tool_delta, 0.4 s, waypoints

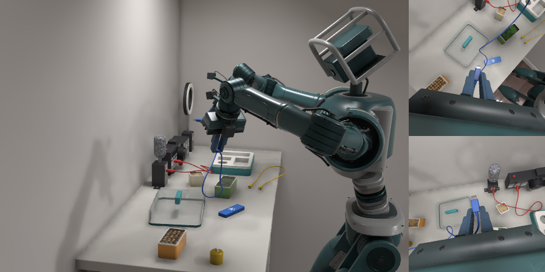R 10 391 1758, -62 79 3, 7 1 100, 15. L 47 405 1465, -18 88 43, 93 0 37, 12. Base. Camera 666, 1 25 97, 100 -2 0

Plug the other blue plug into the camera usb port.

R498530499501500499485 L515487509518503469488 B500500500
